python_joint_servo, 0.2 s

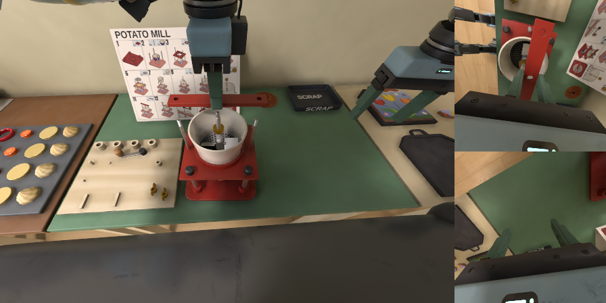R joints 139 69 -88 116 -74 105 -120, 420 -347 223, 0 -1 -100, 18 98 -1, 81. L joints 141 12 -84 92 112 -99 -11, 439 -1 272, 0 0 -100, 100 -6 0, 28. Torso joints 382. Base. Head -4 56. Camera 194 -5 452, 55 -4 -83, -7 -100 0
right.servo_j([2.423, 1.199, -1.539, 2.028, -1.296, 1.839, -2.095])
right.gripper.move(0.081)
left.servo_j([2.457, 0.218, -1.467, 1.614, 1.961, -1.730, -0.185])
left.gripper.move(0.028)
torso.move(0.382)
base.move(0.000, 0.000, 0.000)
head.move(-0.065, 0.984)

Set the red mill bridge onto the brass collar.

left.servo_j([2.460, 0.230, -1.457, 1.658, 1.971, -1.726, -0.151])
left.gripper.move(0.000)
head.move(-0.065, 0.982)
